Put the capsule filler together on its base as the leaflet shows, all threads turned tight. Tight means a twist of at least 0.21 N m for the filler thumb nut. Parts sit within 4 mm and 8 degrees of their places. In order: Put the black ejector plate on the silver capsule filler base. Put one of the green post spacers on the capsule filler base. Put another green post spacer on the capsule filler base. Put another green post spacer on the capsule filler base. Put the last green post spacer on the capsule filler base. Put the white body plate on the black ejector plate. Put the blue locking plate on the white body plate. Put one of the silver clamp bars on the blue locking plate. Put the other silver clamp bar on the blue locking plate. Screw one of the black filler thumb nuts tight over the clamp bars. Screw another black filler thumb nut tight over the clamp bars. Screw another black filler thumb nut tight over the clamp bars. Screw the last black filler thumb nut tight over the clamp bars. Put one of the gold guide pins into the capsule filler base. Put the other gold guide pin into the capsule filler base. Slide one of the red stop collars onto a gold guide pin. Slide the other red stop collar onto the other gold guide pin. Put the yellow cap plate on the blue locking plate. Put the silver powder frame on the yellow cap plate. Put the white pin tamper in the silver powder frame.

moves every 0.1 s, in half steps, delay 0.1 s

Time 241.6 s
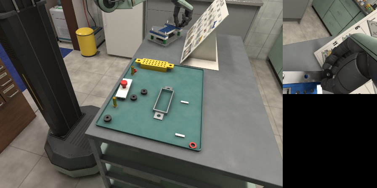C542 R565599522500600500596500527018t518535648i531572651m508571649r487549577e460553472

Ri496480492r500500497
Rr500500497
Rr500500497
hold
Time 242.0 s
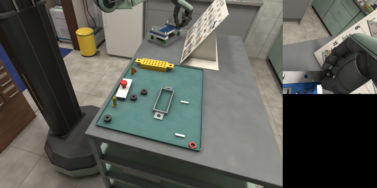C542 R565599522500600500596500527016t518535648i531571650m507570649r487549573e460553472

R500500500500504500500r500501497
R500500500500524500500
R500500500500546502500t506533488r500501497
R500500500500556502500
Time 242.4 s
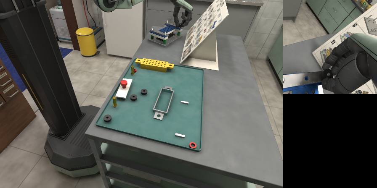C542 R565599522500600500599500515016t516535648i531571650m507571649r487550570e460553473

R500500498498556500500t510533488r500501498
R499500498498556500500
R499500498498558500500t515533488m500482492r499502499
R500500498498558500500
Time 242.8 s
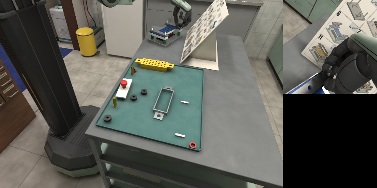C542 R565599522500600500596500473015t511536647i531569650m507571649r487551568e461550480

R500500498500558502500
R498500500500556502500t518533488
R497500497498554500500
R497498497498534500500t519532488i496486494m497480490
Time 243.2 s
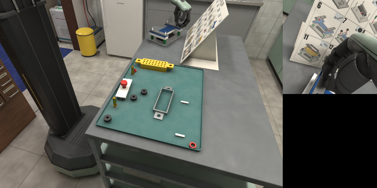C542 R566599523500600500577500436014t510537647i531566649m510573650r486552567e467540488

R495498495500512502500t522533488m497479490
hold
Rt524533488
R499498498500500500500
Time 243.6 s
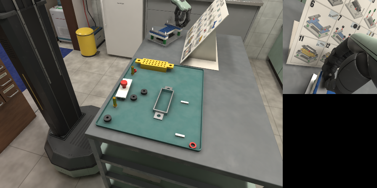C542 R566599523500600500571500429014t509537647i531565649m510574650r486552567e470535492

Rt525533487m496478489
hold
R499498498t525534487i496486494
hold
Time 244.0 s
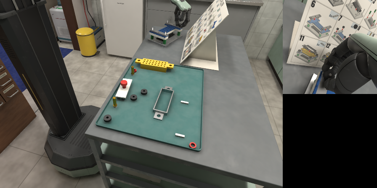C542 R566599523500600499572499430014t510537647i531566649m505573650r486552567e470535492

Rt515522494i497491496m501486494
Rt504505499i499498499m501497499
R499496496t500499500i500501500m501500500
Rm500501500
Rt501499500i500501500
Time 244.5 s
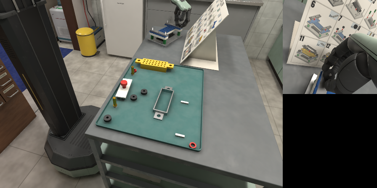C542 R566599523500600500571499430017t509535647i531567649m506575651r486552567e470536492

Ri500501500m500501500
Rt502497500i500503500m499504500
Rt505494500i500510499m501507499r500498504
Rt509490501i500515499m502509499r501497508
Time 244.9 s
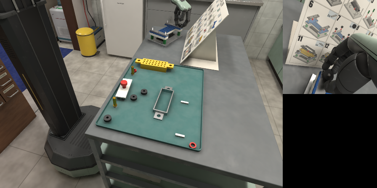C542 R565599522500600500571499429022t510532647i532571650m505577651r486552567e470535492

Rt507494501i499514500r501497508
Rt505498501i499508501m502504500r501498507
Rt502502500i499502501r500499505
Rt501502500
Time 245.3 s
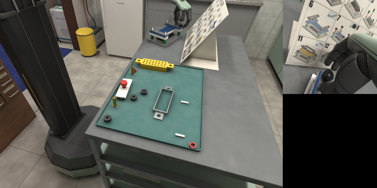C542 R565599522500600500571500429041t518526648i531586650m508585650r487548577e470535492

R500498502
hold
R500498500r500500501
R500494498
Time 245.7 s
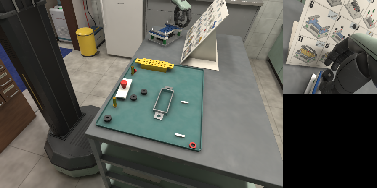C542 R565599523500600500571500429039t519527648i531585650m508585650r487548579e470535492

R499482498
R496472493
R492466482
R484468465
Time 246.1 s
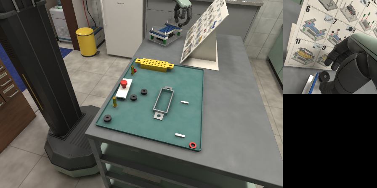C542 R565594521500600500571500429039t519527648i531585650m508585650r487548580e470536491

R475476442
R467486424
R462490411500498500500
R458492403
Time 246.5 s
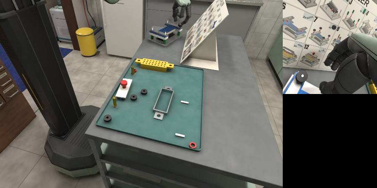C542 R559589508501600500571500430039t519527648i531585650m508585650r487548580e463547483

R456494401
R456494401
R456496401
R458498399500498502500
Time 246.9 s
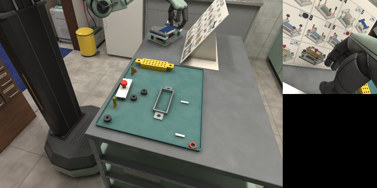C542 R549587486501600501572500430039t519527648i531585650m508585650r487548580e453558470

R458498401
R456498401
R456500401498500501500
R458502401
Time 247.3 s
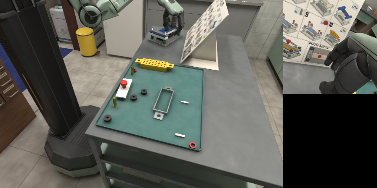C542 R540587465501600501572500431039t519527648i531585650m508585650r487548580e442565459

R458504401
R458504401500498502500
R458506403
R458506403498500500500
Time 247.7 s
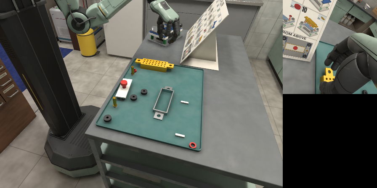C542 R531588443500600501573501432039t519527648i531585650m508585650r487548580e431570450

R458508403498500500500
R456510403
R456512401
R458514401498498500500
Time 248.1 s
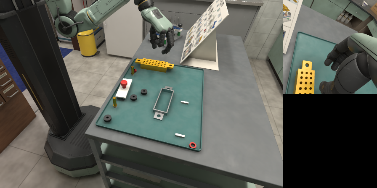C542 R521590421500600501574501432039t519527648i531585650m508585650r487548580e421572445

R458514403
R458514403
R459516406
R460516410
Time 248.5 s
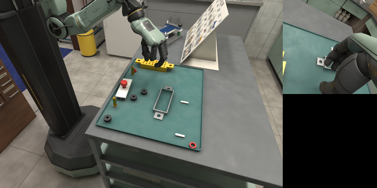C542 R512593400500600501574500433039t519527648i531585650m508585650r487548580e414573443

R465516422
R472518438
R483520459498498501500
R489520477
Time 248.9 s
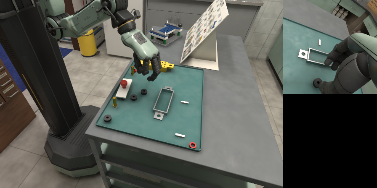C542 R504597384500600501574500433039t519527648i531585650m508585650r487548580e412573442

R496512491
R499504498500502500500
hold
hold
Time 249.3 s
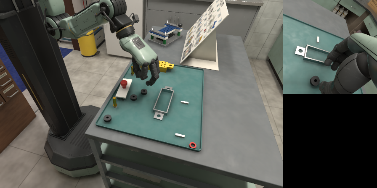C542 R504599382500600501575500433039t519527648i531585650m508585650r487548580e411573442

R500516502
R501532502500498500500
R501546502
R500556500498498500500
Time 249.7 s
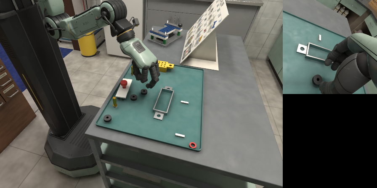C542 R504603382500600501575501434039t519527648i531585650m508585650r487548580e410573443

R500554500
R501544502
R500532502
R500524500
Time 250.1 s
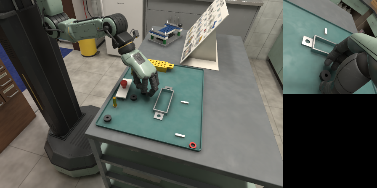C542 R504614382500600500576500435039t519527648i531585650m508585650r487548580e408573445

R500512500
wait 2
Rt501500501
Ri500498500m500499500
Rt501504500i500495500m500495500
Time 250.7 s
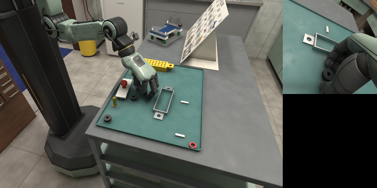C542 R504616382500600500576500435038t519528649i531585650m508585650r487548580e407573445

Rt500505500i500495500
Rt500505500i500495500m500495500
Rt500505500i500495500m500495500
Rt501506500i500495500m500495500
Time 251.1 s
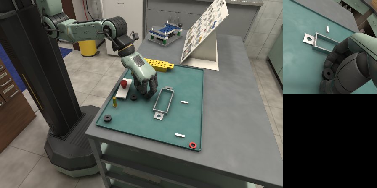C542 R504616383500600500576500435031t519530649i531579650m508580650r487548580e407573445

Rt501506500i500495500m500495500
Rt501507500i500495500m500495500
Rt500507499i500495500m500495500
Rt500503499i500494500m500495500
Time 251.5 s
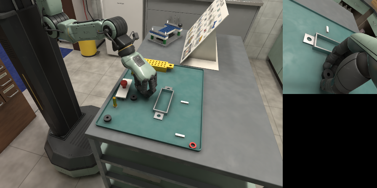C542 R504616383500600500576500435022t519533650i531574650m508574650r487548580e407573445

Rt501506498i500498499m500499499r500500499
Rt501511497i499498498m500498498r500501497
Rt501515497i499497498m500497498r500500496
hold
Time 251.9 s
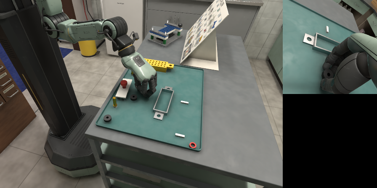C542 R504616382500600500576500435019t519534649i531573650m508573650r487549578e407573445

R500502500t501512497r500500497
R501490502500498500500i499494498m500495498r500500497
R504476507500496500500r500500497
R508466525498490500500r500501497
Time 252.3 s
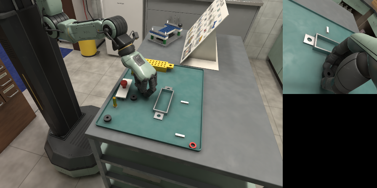C542 R504615383500600500576500435018t520536649i531573650m508574650r487548574e407573445

R513464548498484500500r500501497
R519466573500476500500
R524468588502468500500r500501497
R527468599502464500500
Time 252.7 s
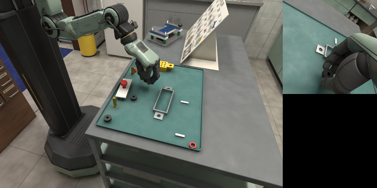C542 R508607395500600499585499447018t520536649i531573650m508573650r487549571e406573446

R528468604502464500500
R528468604502462500500r500501498
R528470604502462500500
R530470606502462499500
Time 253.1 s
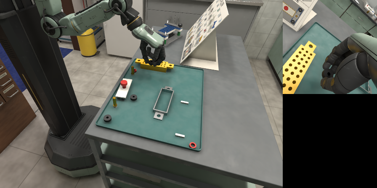C542 R514600417500600498596500473018t520536649i531573650m508573650r486551568e406573446

R530470606502462499500
R530472604502462500500
R530474606504462501500
R530474606504462501500
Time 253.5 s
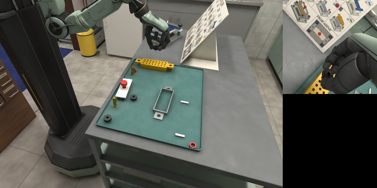C542 R520594441500600498600500501018t520536649i531573650m508573650r486551567e411573445

R530476606502462500500
R530478606502462500500
R530478606504462501500
R530480606504462499500
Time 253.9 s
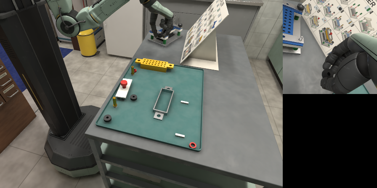C542 R526589464500600499596500529018t520536649i531573650m508573650r486551567e422572446

R531482608502462499500
R531490608502462500500
R531496608502462500500
R529502608502462500500
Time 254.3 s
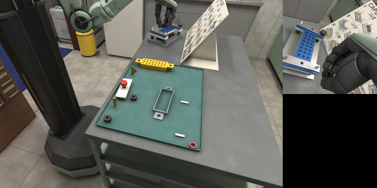C542 R533586487500600499584501555018t520536649i531573650m508573650r486551567e434569451

R529506608502462499500
R531508608502462499500
R531508608502462499500
R529508608502462499500
